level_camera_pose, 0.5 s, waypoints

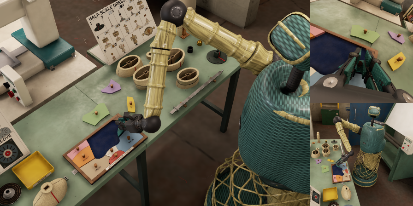R -193 1362 1040, -65 60 46, 58 1 81, 13. Camera 2176, -2 76 65, 100 2 0
R452841510435560546558501581013

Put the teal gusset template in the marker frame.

R453843510435560546558501581000
